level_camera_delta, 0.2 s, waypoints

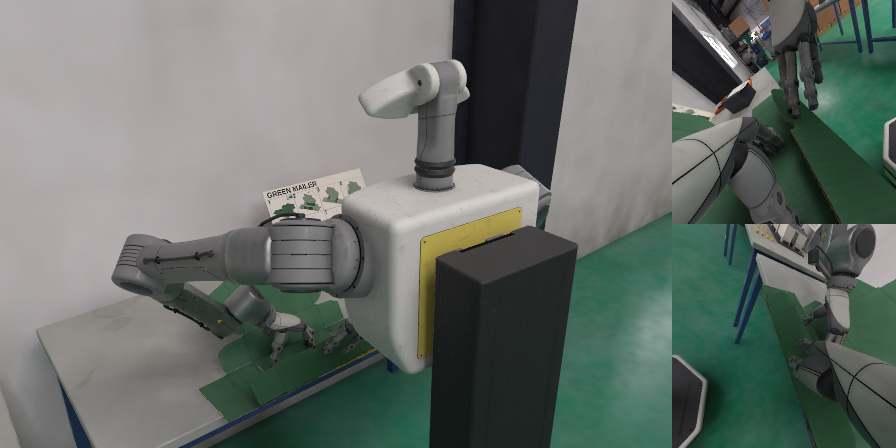R 53 873 1223, 18 98 -2, -98 18 11, 38, tips 30 104 101, 29 155 105, -4 163 112, -16 152 110. L -142 909 1272, 1 100 2, -78 2 -62, 99, tips 9 7 134, 25 -108 135, 7 -109 135, -11 -109 131. Base. Camera 1726, -1 39 92, 100 3 0

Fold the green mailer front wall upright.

R532532453504502535499t500500500i500500500m495501497r499503496 L500509498498501502503t500501500i500500500m502496501r500499500 B500500500
